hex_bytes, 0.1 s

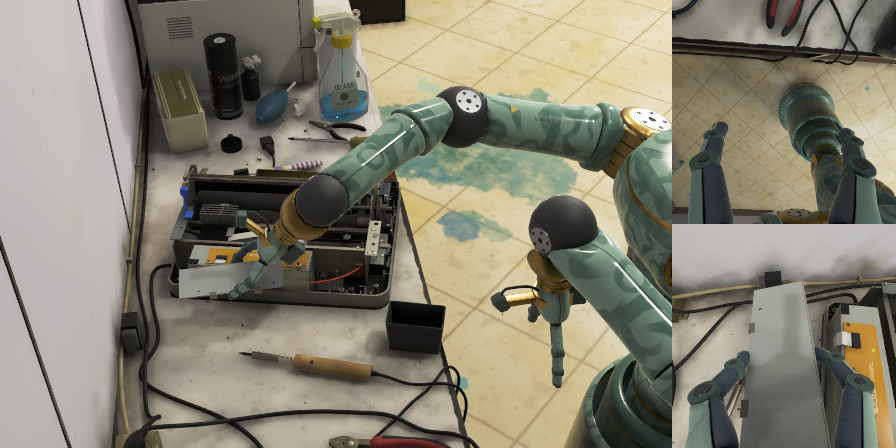R -171 872 962, -73 68 -7, -9 1 100, 48, tips 0 -32 97, 0 27 97. L 205 790 742, 0 100 0, -11 0 99, 83, tips 0 50 96, 0 -49 97. Camera 1716, -2 63 78, 100 4 0

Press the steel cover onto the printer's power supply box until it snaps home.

8319007577F17F284A9A18008008008008008007FE8047FE800800800000800800800800800800
